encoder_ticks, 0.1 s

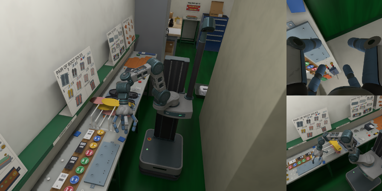R joints 33 17 11 103 -43 43 -39, 595 -271 1040, 50 17 -85, 75 39 53, 80, tips 0 -53 158, 55 0 158, 0 46 158, -45 0 158. Torso joints 577. Base. Camera 1372 -45 1855, -82 -13 -56, -19 98 5
2418,2236,2175,3224,1563,2541,1600,80,0,-53,158,55,0,158,0,46,158,-45,0,158,577,0,0,2048

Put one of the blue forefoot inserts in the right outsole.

2419,2230,2179,3192,1554,2583,1627,74,0,-47,158,47,0,158,0,46,158,-45,0,158,577,0,0,2048
